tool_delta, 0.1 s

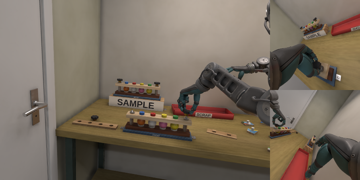R 598 166 1150, -49 87 5, -86 -50 12, 96, tips 15 -12 123, 21 106 124, 4 106 125, -13 107 122. L 264 268 833, -8 100 1, 57 5 -82, 30, tips 15 -24 124, 23 -68 126, 6 -68 125, -10 -43 56. Base. Camera 1263, 1 22 98, 100 -6 0

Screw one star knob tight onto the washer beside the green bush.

Rt500500500 L500500503500500500485t502475492i499514496m500513495r500500500 B500500500
